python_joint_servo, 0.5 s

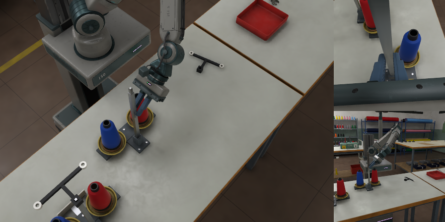R joints -63 47 -75 126 -7 33 -88, 450 -135 232, 0 -75 -66, -100 -1 0, 13. Torso joints 536. Base. Camera 941 -523 1264, -35 38 -86, 73 68 0
arm.servo_j([-1.092, 0.822, -1.306, 2.207, -0.122, 0.583, -1.544])
arm.gripper.move(0.013)
torso.move(0.536)
base.move(0.000, 0.000, 0.000)

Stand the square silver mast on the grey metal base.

arm.servo_j([-1.091, 0.825, -1.301, 2.213, -0.124, 0.574, -1.537])
arm.gripper.move(0.000)
